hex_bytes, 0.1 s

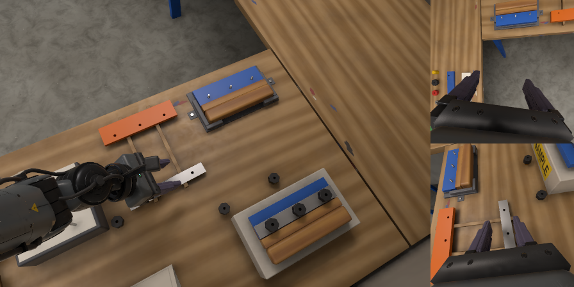R -74 621 166, 56 77 31, 49 0 -87, 47. L -23 445 711, 29 91 -29, -94 21 -27, 94. Base. Camera 1552, 5 93 37, 100 -5 0

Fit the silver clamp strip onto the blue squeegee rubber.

7BB817811800800800803800800800800800800000800800800
